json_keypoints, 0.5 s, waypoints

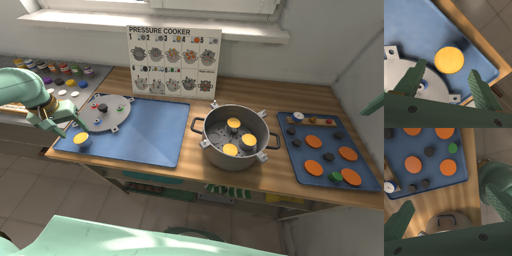R 419 -400 1029, 0 1 -100, -100 -1 0, 110. L 404 474 868, 2 -1 -100, -49 87 -1, 66. Base. Head 8 54. Camera 157 10 1317, 58 8 -81, 14 -99 0
{"right": {"points": [418.3, -400.4, 1148.8, 483.7, -399.2, 1029.1, 353.7, -400.1, 1028.6]}, "left": {"points": [402.5, 475.2, 988.4, 383.5, 511.8, 867.8, 425.2, 436.9, 869.0]}, "base": [0.0, 0.0, 0.000], "head": [0.141, 0.944]}

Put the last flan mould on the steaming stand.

{"right": {"points": [418.3, -400.3, 1148.8, 483.7, -399.1, 1029.0, 353.7, -400.0, 1028.6]}, "left": {"points": [400.0, 476.0, 943.6, 380.8, 512.5, 823.0, 422.4, 437.6, 824.2]}, "base": [0.1, -0.1, 0.000]}
